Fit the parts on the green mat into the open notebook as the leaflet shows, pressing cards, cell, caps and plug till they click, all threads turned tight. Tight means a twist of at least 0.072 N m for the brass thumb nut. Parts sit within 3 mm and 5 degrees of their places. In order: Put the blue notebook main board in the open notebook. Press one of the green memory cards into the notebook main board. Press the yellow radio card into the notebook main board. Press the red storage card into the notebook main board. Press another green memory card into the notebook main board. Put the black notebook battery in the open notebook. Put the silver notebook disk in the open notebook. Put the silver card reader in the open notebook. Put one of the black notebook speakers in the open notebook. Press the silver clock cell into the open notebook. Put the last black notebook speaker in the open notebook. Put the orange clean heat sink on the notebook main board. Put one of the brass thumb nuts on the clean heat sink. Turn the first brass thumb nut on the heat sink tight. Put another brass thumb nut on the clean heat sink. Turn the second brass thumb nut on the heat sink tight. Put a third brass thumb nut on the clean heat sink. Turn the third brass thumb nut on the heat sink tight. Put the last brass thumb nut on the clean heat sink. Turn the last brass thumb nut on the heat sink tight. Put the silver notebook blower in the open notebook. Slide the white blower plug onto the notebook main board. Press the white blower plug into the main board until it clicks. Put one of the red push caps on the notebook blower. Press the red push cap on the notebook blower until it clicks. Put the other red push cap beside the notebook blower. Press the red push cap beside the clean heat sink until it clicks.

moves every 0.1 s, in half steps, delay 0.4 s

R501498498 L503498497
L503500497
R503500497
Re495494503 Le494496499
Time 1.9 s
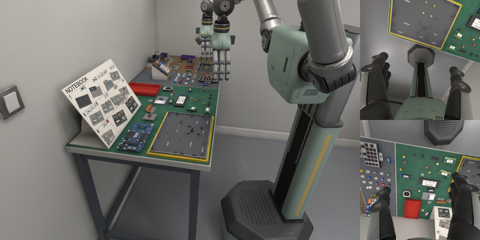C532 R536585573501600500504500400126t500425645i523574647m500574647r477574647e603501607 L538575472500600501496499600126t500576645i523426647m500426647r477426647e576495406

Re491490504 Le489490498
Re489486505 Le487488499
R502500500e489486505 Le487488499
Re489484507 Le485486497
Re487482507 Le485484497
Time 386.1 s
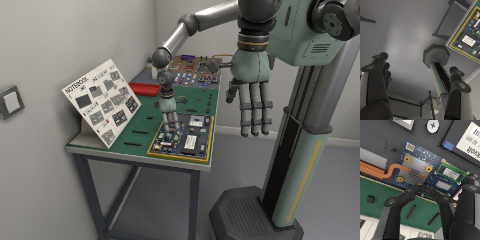C532 R487643474500600500511500401000t500491645i523596635m500504644r477591638e509544538 L538566368500600501483499598126t500576645i523426647m500426647r477426647e600484333

R503516508500606500500e504512502
R503516508500566500500e502508498
hold
hold
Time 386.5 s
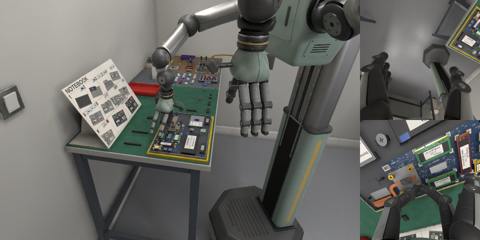C532 R487643474500600500433500426000t500491645i523596635m500504644r477591638e510545538 L538566368500600501483499598126t500576645i523426647m500426647r477426647e600484333

hold
R505504506t500504499m500499501r500501500e498492496
R505494506502494498500t500501500i500503497m500502502r500505496e493478495
R503492506500456500500t500498500i500504496m500505502r500510493e489470493
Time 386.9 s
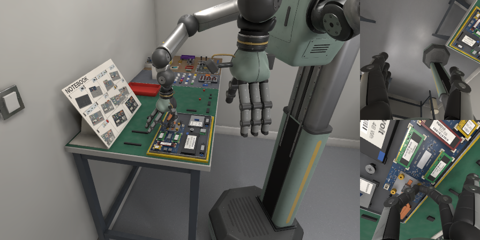C532 R486643474500600499410500456000t500491645i523596635m500504644r477591638e509545538 L538566368500600501483499598126t500576645i523426647m500426647r477426647e600484333

R502494504500414500500t500497500i500507494m500505501r500510492
R502496502500396500500i500508493
R502498500500392500500t500502500i500506494m500498500
R502498502500388500500t500505500i500503497m500495500
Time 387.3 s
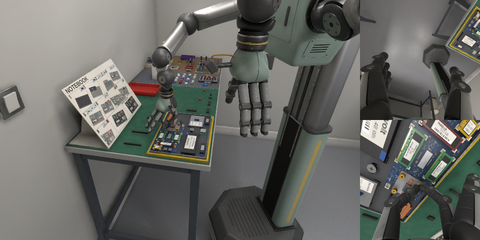C532 R487643474501600500413501450000t500491645i523596635m500506646r477593636e508540538 L537566368500600501483499598126t500576645i523426647m500426647r477426647e600484333

R502498502498392500500e493468489
R500498502498390500500t500502499m500497499
R500498502500390500500t500504498i500500499m500494497r500499500
R502500502500390500500t500504498i500499501r500498501
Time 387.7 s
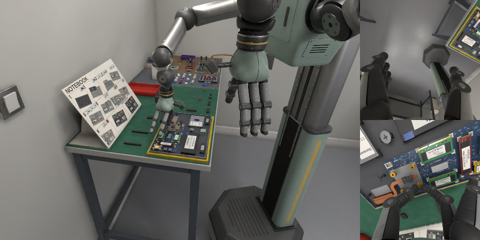C532 R487642474500600500474500403002t500489645i523600631m500509647r477600631e507535536 L538566368500600501483499598126t500576645i523426647m500426647r477426647e600484333

R502498502500390500500i500498501m500494498r500498502e496466480
R502498502500390502500i500499500
R502498502500390500500i500499500r500501499
R502500502500392500500i500495503
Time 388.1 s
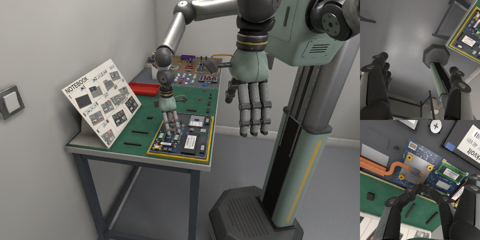C532 R487642474500600500554500416000t500492645i523598633m500506646r477598633e505528533 L538566368500600501483499598126t500576645i523426647m500426647r477426647e600484333

R500498502498392500500e499484488
R502498502500390500500e500502496
R502500504500388500500i500498502m500495498e500510500
R500500504500390500500r500503498e502504502
